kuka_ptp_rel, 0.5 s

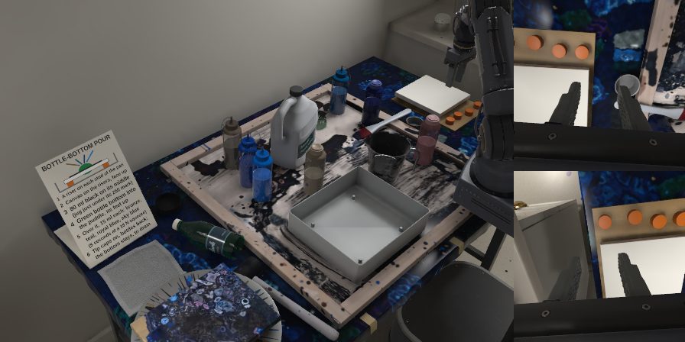R joints 24 26 0 98 -25 50 -10, 433 -402 971, 0 0 -100, -1 100 0, 43. L joints -45 64 1 69 -17 62 57, 432 -182 974, 0 0 -100, -1 100 0, 43. Torso joints 582. Base. Camera -328 1284 1854, 59 -48 -64, -63 -78 0

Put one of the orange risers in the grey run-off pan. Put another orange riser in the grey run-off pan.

R: PTP_REL {A1 0.88, A2 11.25, A3 -3.65, A4 2.99, A5 -4.07, A6 -14.83, A7 3.08}
L: PTP_REL {A1 1.66, A2 9.11, A3 2.94, A4 -3.02, A5 -4.86, A6 -5.08, A7 -15.15}
